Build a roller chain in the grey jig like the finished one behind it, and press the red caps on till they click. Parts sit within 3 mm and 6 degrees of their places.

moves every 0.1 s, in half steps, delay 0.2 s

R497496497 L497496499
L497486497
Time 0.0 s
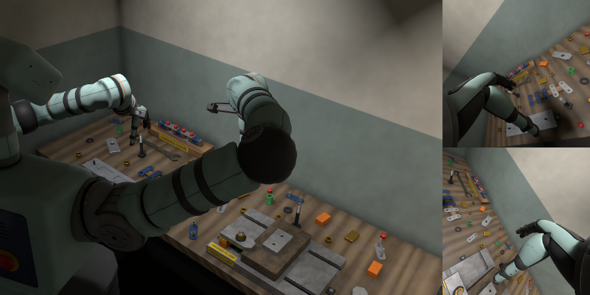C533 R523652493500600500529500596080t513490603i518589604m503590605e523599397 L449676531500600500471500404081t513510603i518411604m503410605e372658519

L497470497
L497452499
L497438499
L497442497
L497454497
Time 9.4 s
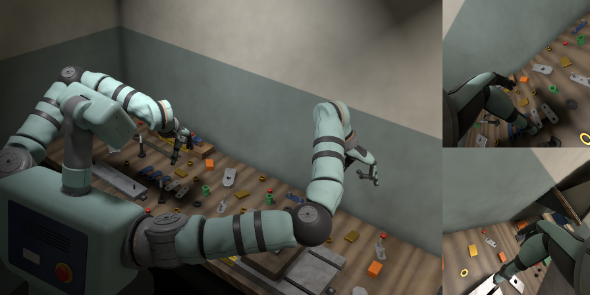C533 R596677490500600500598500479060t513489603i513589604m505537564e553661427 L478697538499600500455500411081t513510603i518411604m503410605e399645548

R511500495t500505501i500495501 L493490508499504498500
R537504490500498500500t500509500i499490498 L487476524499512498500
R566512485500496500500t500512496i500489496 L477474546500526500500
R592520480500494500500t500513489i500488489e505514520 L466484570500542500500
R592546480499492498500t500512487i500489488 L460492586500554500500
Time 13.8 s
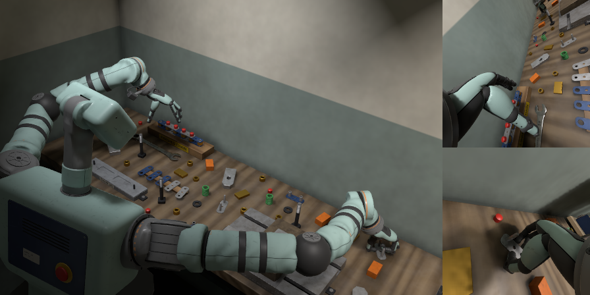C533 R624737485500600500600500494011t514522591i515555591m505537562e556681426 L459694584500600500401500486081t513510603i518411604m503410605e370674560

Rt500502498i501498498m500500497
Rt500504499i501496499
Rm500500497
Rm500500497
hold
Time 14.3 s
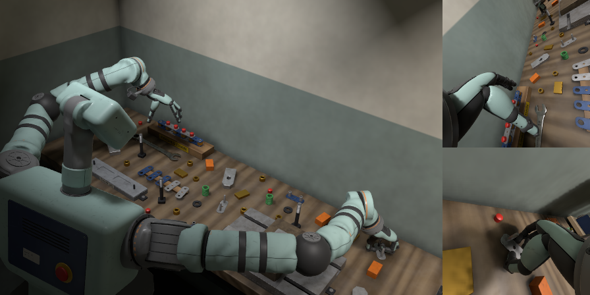C533 R624737485500600500600500494011t514522590i515554591m505537559e556681426 L459694584500600500401500486081t513510603i518411604m503410605e370674560

R497494499m500500497
R497472499
R493446503500498500500
R475420518500496500500m500500498
R454410534500492500500e500470509
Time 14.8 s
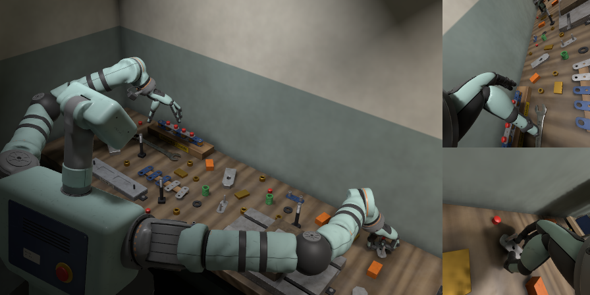C533 R623732485500600500600500495011t514522591i515554592m505537556e556679425 L459694584500600500401500486081t513510603i518411604m503410605e370674560

R430432554500490500500e499476516
R411464569500488500500
R401484573500486500500
R397496573500486500500
R394496572501484502500
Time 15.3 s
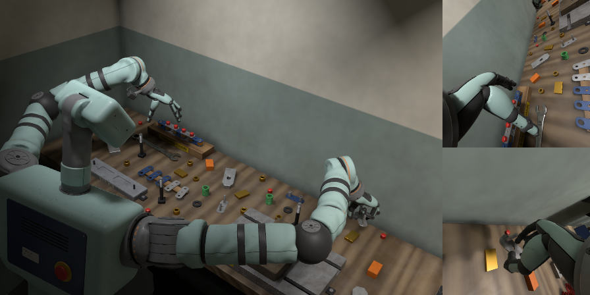C533 R604718501500600500600500505011t514522591i515554592m505537554e555674428 L459694584500600500401500485081t513510603i518411604m503410605e370673559

R390496568501484502500
R388496562501484502500
R387496560500482500500
R385496557500480500500
R385496552501480502500
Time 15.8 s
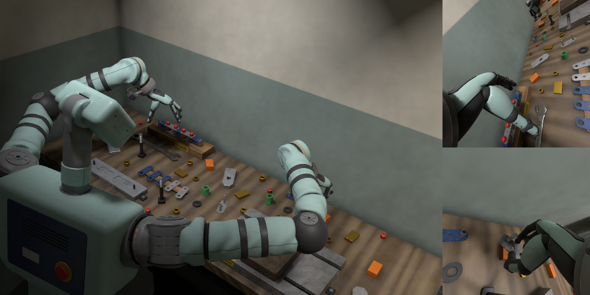C533 R574718520501600500598499520011t514522591i515554592m505537554e555677439 L459694584500600500401500486081t513510603i518411604m503410605e370673559

R384498548499482503500
R380498546499482503500
R380496541500480500500
R380494537500480500500
R379496533501480502500
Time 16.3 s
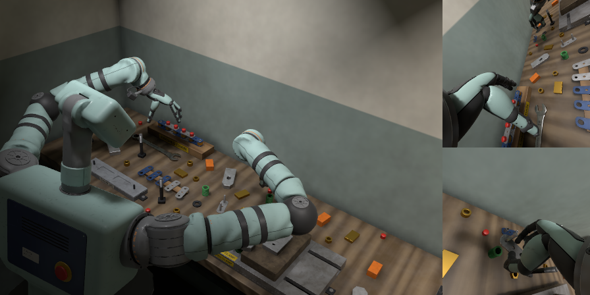C533 R545718533500600500593500536011t514522591i515554592m505537554e553678453 L459694584500600500401500486081t513510603i518411604m503410605e370673559

R378498531501480502500
R376496528500480500500
R375496524500480500500
R375496519501480502500
R376496517501482502500
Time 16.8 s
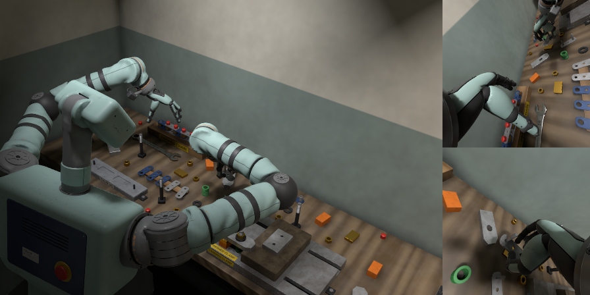C533 R508718543501600500583499555011t514522591i515554592m505537554e540676477 L459694585500600500401500486081t513510603i518411604m503410605e370673559

R376496512499482503500e436494567
R374496509499482503500e430496563
R375496506501484502500e422498560
R376494503503484501500e414496552
R375496500500484500500e411500547
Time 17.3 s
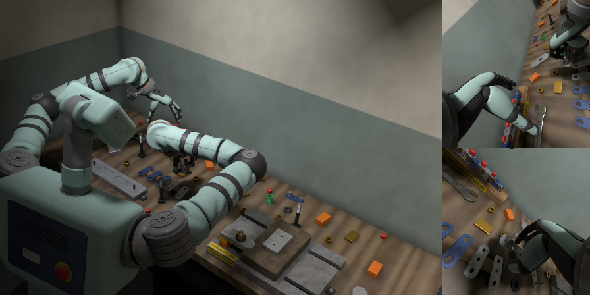C533 R476718548500600500574500567011t514522591i515554592m505537554e526673492 L459694585500600500401500486081t513510603i518411604m503410605e370674560

R376494497501486502500e404500541
R375500495501488502500e403504533
R380506493501488502500e401496523
R401530490501490502500e417506516
R430550492501494502500
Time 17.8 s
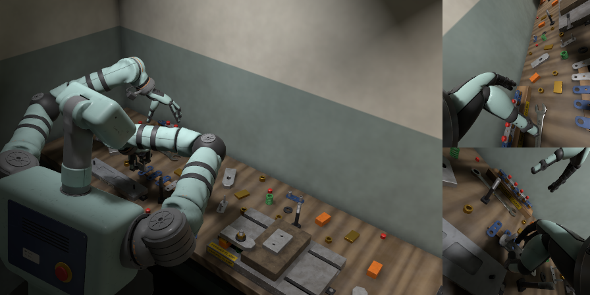C533 R438719548501600499563500577011t514522591i515554592m505537554e493669506 L459694585500600500401500486081t513510603i518411604m503410605e370673560

R465552496501496502500
R492542497
R501522497
R501504497
R501498497501500502500
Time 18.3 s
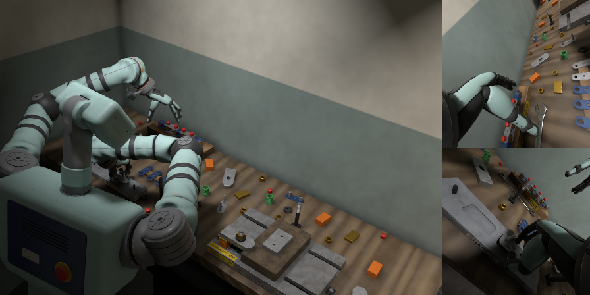C533 R428731547500600500561500579011t514522591i515554592m505537554e484676508 L459694585500600500401500486081t513510603i518411604m503410605e370674560

hold
hold
R503498497500502500500
R505498498
R504498498500504500500
R503500497
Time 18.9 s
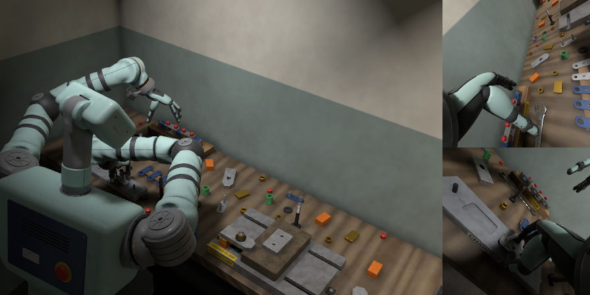C533 R428731547500600500561500579011t514522591i515554592m505537554e484676508 L459694585501600500401500486081t513510603i518411604m503410605e370674560

R503500497
hold
R501500497
Rt500502499i500497499
R501498497t500501500i500499500
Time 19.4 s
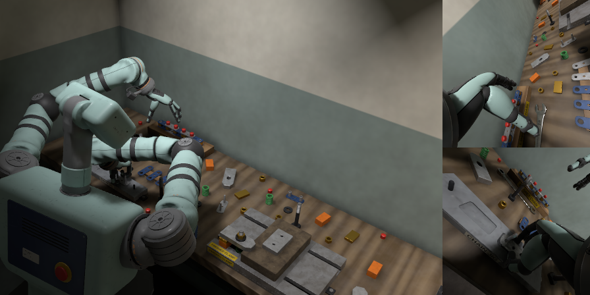C533 R429732547500600500563500578011t514522591i515554592m505537554e485676508 L459694585501600500401500486081t513510603i518411604m503410605e370674560

Rt500499500i500501500
Rt500498500i500502500
Rt500497500i500503500
Rt500497500i500503500
Ri500503500
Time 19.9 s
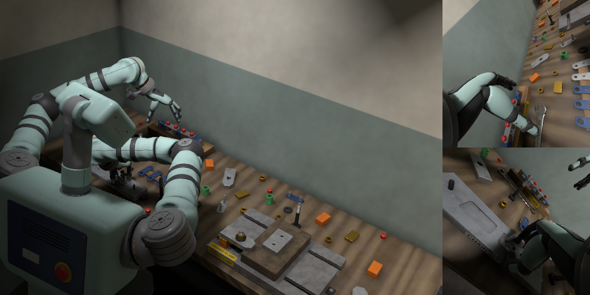C533 R429733547500600500563500578012t514521591i515555592m505537554e485677508 L459694585501600500401500486081t513510603i518411604m503410605e370674560

Ri500503500
R501496497t499498500i499504500
R501488497i499505500m500500504
R501480497i499503500m500500505
R500470496m500500505
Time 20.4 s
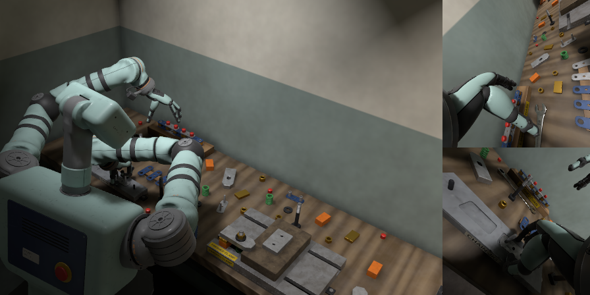C533 R429732547500600500563500578018t514518591i514561592m505537555e485676508 L459694585501600500401500486081t513510603i518411604m503410605e370674560

R502460495i500499500m500500505
R505456491
R508460488
R505474491
hold
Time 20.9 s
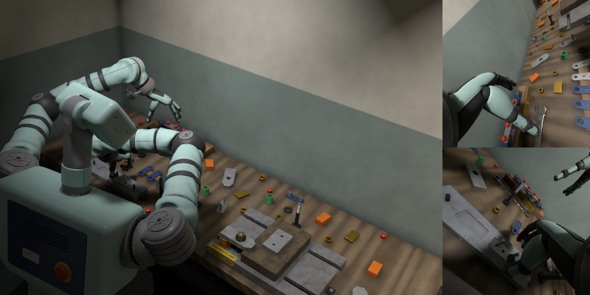C533 R429722546500600500563500578019t513517591i514561592m505537562e486668507 L459694585501600500401500486081t513510603i518411604m503410605e370674560

hold
hold
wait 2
R505498496
hold
R503498497
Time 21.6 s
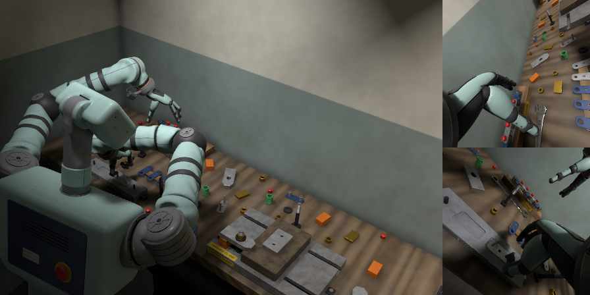C533 R430722546500600500563500578019t513517591i514561592m505537562e486667507 L459694585501600500401500486081t513510603i518411604m503410605e370674560

hold
hold
R495516502
R490536507502498499500
R494542505
R500536500
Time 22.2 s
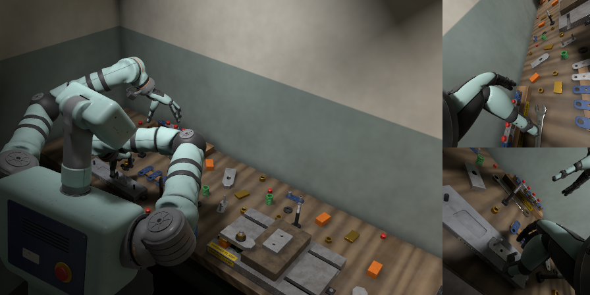C533 R429725547500600500562500578019t513517591i514561592m505537562e486669507 L459694585500600500401500486081t513510603i518411604m503410605e370674560

R503524497501498502500
R500510496
hold
R501498497
Rt501503499i500497500
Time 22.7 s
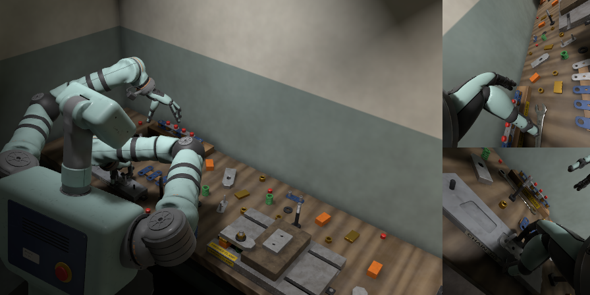C533 R429732547500600500561500579019t513517591i514561592m505537562e485675508 L459694585501600500401500486081t513510603i518411604m503410605e370674560

Rt501505499i500495500
hold
Ri501495500
Rt500502500
Rt500502500i500497500
Rt500502500
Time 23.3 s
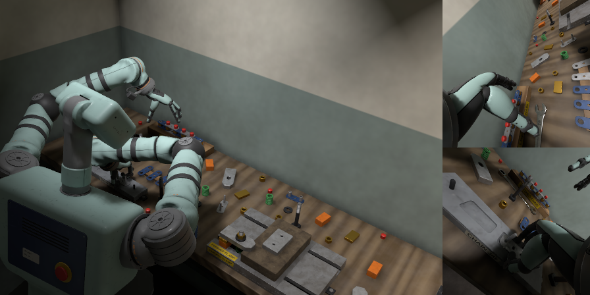C533 R429733547500600500561500579011t514522590i515555591m505537562e485676508 L459694585501600500401500486081t513510603i518411604m503410605e370674560

Rt500499500
Rt500502499i501496498m500500498
Rm500500497
Rt501504499i501495499
R499496498t500503499m500500497
R497496499
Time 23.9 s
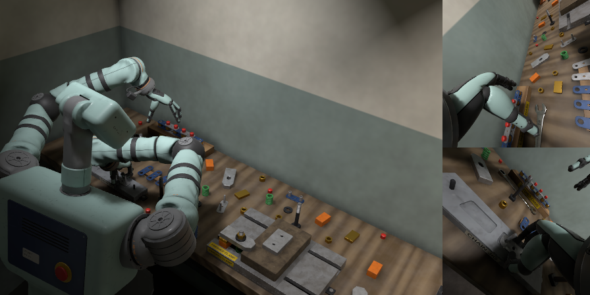C533 R429733547500600500561500579011t514522591i515554591m505537560e485675508 L459694585501600500401500486081t513510603i518411604m503410605e370674560

R497498499m500500497
R497498499i500496498
Rt500501499i500499499m500500501
Rt500499500i500501500
Rt500498500i500502500
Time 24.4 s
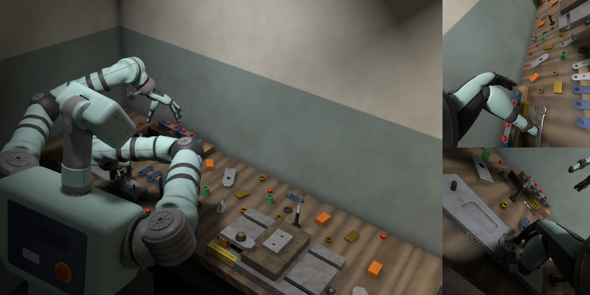C533 R428732548500600500561500579010t514522591i515554592m505537556e484676508 L459694585500600500401500486081t513510603i518411604m503410605e370674560

Rt500497500i500502500
Rt500497500i500503500
Ri500504500
Ri500504500
R501496497t500499500i500505501
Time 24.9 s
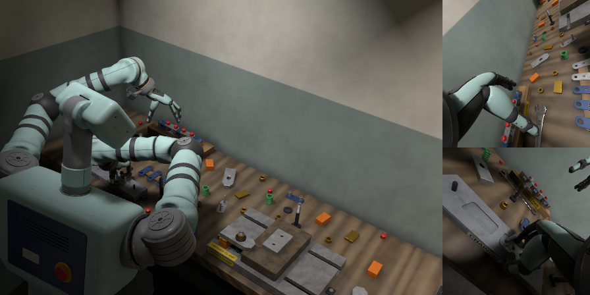C533 R428733548500600500561500579015t514519591i515556592m505537558e484676508 L459694585501600500401500486081t513510603i518411604m503410605e370674560

R501488497t500498500i499506500m500500502
R501480497t500499500m500500503
R503470497i499501500m500500503
R504460494i500498500m500500502
R507456490
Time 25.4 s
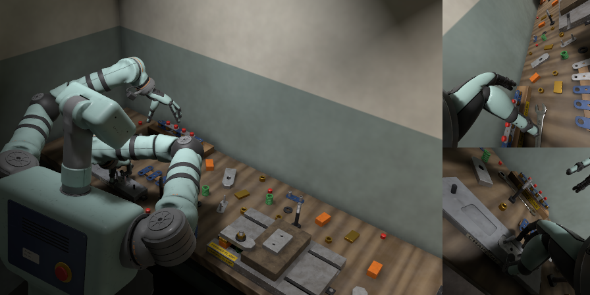C533 R428730548500600500561500579020t514517591i514564592m505537561e485673508 L459694585501600500401500486081t513510603i518411604m503410605e370674560

R509460487m500500501
R508474490e508492499
hold
hold
hold
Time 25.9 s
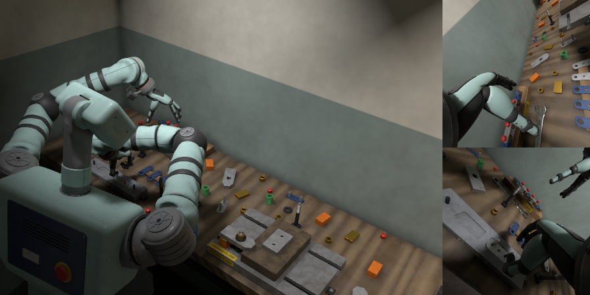C533 R430721546500600500561500579019t514517591i514561592m505537562e487667507 L459694585501600500401500486081t513510603i518411604m503410605e370674560

R500496496 L500494496
R500484496502500499500e498492496 L499480494e507496497
R500468496e496478491 L499466494502500499500e509484491
R499462494e497474488 L499462494e510476489
R500474496e498484490 L500474496e513482490
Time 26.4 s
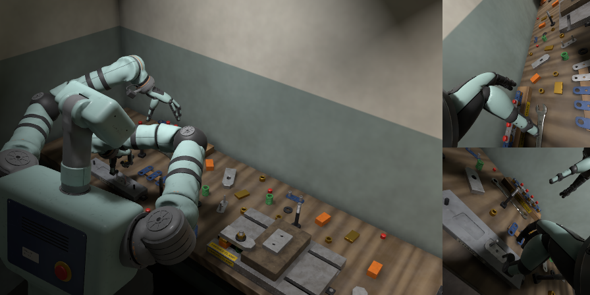C533 R430719546500600501561499579019t514517591i514561592m505537562e486666506 L458691585501600500401501485081t513510603i518411604m503410605e371673559

L503494501498500501500e514498496
R503500501498500501500 Le509508500
hold
L502494499
R500494496
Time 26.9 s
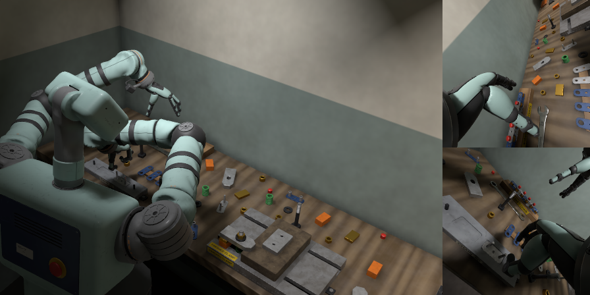C533 R430716546500600500561500579019t514517591i514561592m505537562e486662504 L459688585501600499401501486081t513510603i518411604m503410605e372670558

hold
Li499500500m500504500
Li498500500m500524497
Li496500500m501545480
Li496500500m501546466
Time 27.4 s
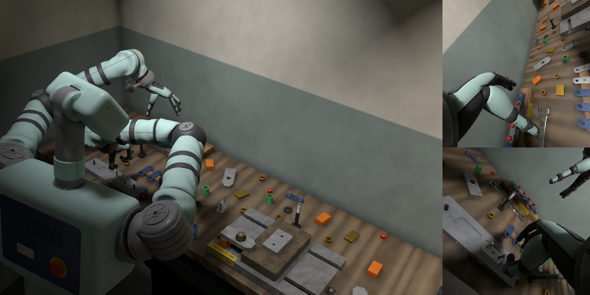C533 R430715546500600500561500579019t514517591i514561592m505537562e486661504 L459688584501600500401501486081t513510603i517411604m503413605e372670558

Lm501530461
Lm500510476
Lm501503489
Lm501501496
R501494497
